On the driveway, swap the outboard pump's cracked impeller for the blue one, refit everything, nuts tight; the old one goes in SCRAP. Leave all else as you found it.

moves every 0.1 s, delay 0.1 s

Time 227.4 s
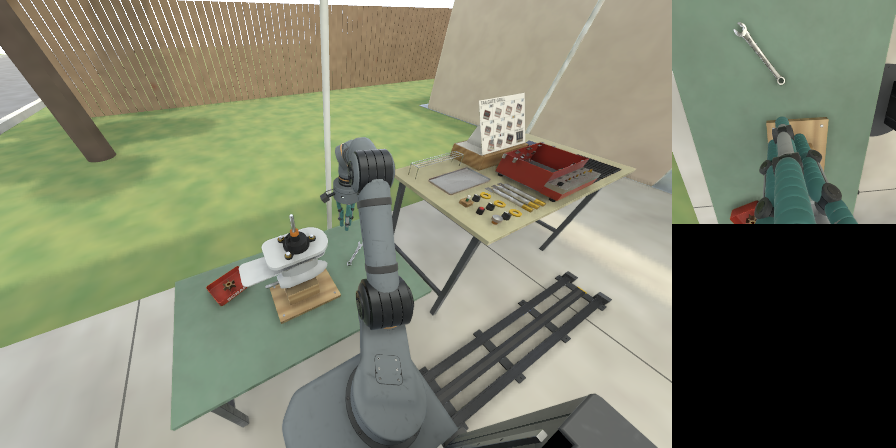C542 R512656416500600500589500455020e521564362

R509523512500519500500
R508523512501518500500
R509523513501518500500
R509523512501518500500
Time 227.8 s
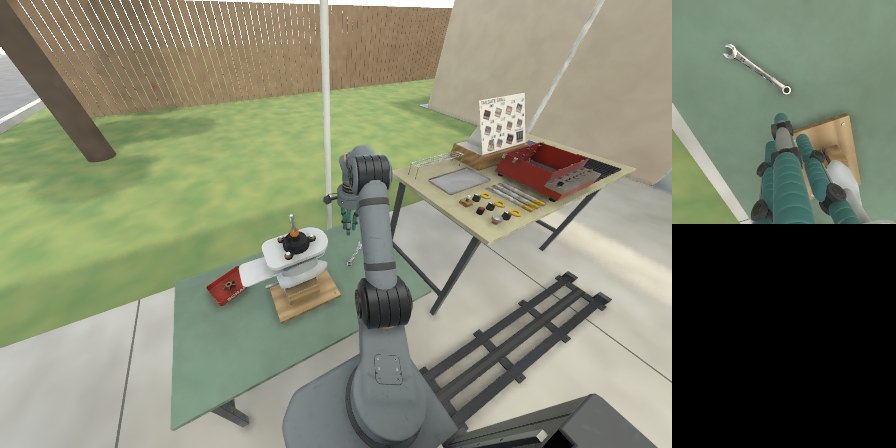C542 R516666421500600500573500431037e522571368

R509523512501518500500
R508522512501518500500
R509522512501518500500
R509523512501518500500
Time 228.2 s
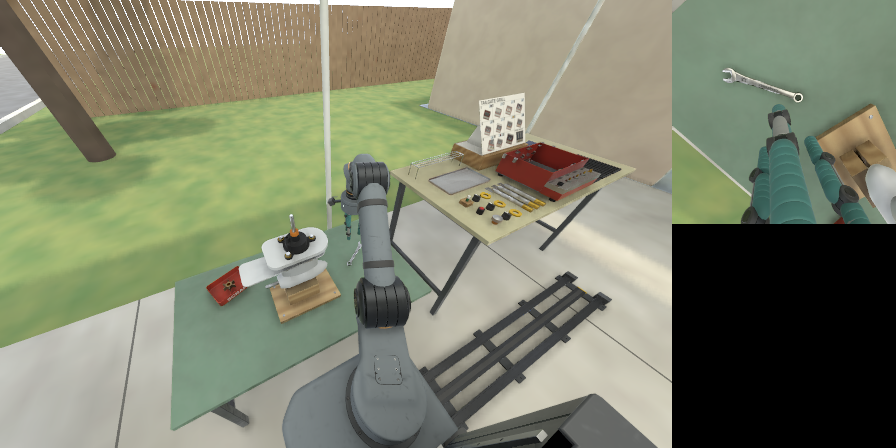C542 R520676427500600500550500414050e523579374

R509523512500518501500
R508523511500518501500
R508523511501519500500
R507523511501518500500
